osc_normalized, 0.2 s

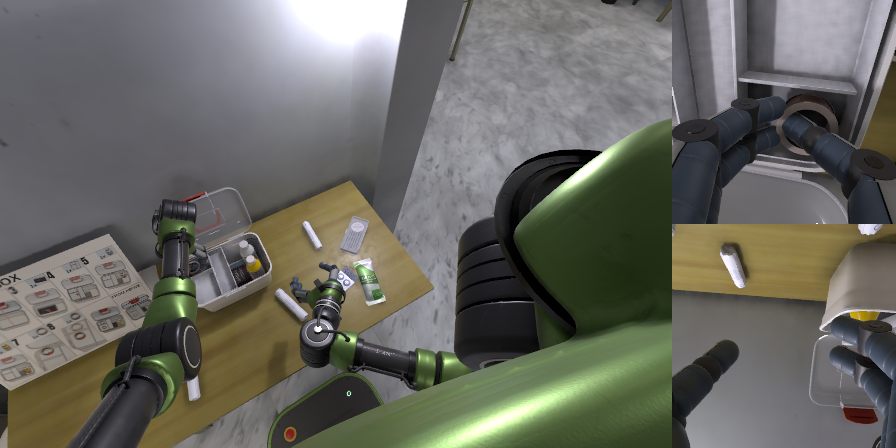R 417 -150 172, 82 -3 -58, -7 99 -14, 63, tips 0 -41 146, 12 40 147, -12 40 147. L 647 115 109, -1 -14 -99, 4 99 -14, 0, tips 0 7 145, 12 -7 147, -12 -8 146. Base. Camera 94 -37 946, 47 -28 -84, -51 -86 0

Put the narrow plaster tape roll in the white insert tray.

[0.000, 0.000, 0.000, 0.000, 0.000, 0.000, -0.01, 0.000, 0.000, 0.000, 0.000, 0.000, 0.000, 0.000, 0.000, 0.000, 0.002, 0.001, -0.003, 0.000, 0.000, 0.000, 1.00, 0.000, 0.004, 0.006, 0.000, 0.000, 0.000, 0.000, 0.006, -0.001, 0.000, 0.000, 0.000]
